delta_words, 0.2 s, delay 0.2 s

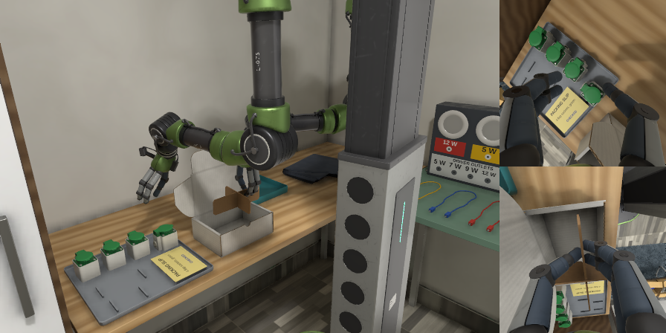R -24 498 1115, 1 100 -5, 64 -4 -77, 0, tips 0 -8 145, 12 7 146, -12 7 146. L -322 472 1055, -45 89 -12, 24 24 94, 60, tips 0 39 145, 12 -38 147, -12 -38 147. Base. Camera 653, -1 35 94, 100 3 0

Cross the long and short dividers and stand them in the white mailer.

R down 6 tipaway 0t500512494i500488494m500486493 L right 19 down 37 near 4 tipaway 12 ccw 35 tipright 17 open 1t500500501i500501500m500500500 B500500500
